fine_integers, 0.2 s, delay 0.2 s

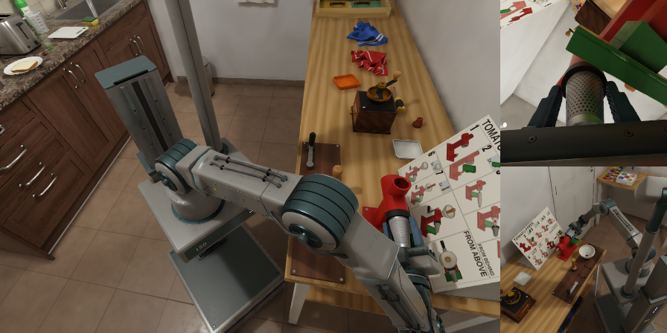R 483 359 947, -67 75 0, -54 -49 -68, 54. Base. Camera 524 -92 1571, -55 34 -76, 60 79 -8
48279,35944,94714,-17063,768,11915,5411,0,0,0

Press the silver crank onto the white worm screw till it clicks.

48275,35874,94634,-17042,779,11955,5411,7,0,-5
